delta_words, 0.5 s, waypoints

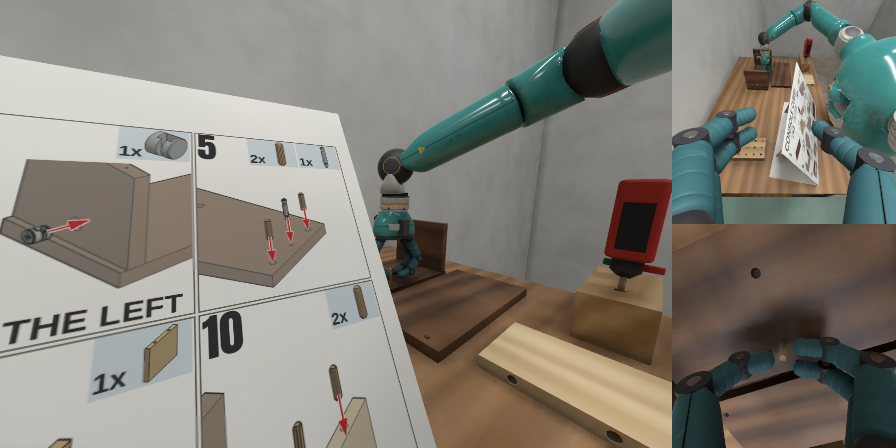R 122 183 469, 1 100 2, 95 -1 30, 16, tips 0 -17 129, 12 17 131, -12 16 131. L -408 -214 -31, 74 46 48, 55 0 -84, 57, tips 0 38 146, 12 -36 146, -12 -36 147. Base. Camera 209, 0 14 99, 100 0 0

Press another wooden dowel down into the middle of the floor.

R right 10 up 22 away 7 tipnear 1 open 1i500500500m500500500 L open 1t500500500i500499500m500500500 B500500500
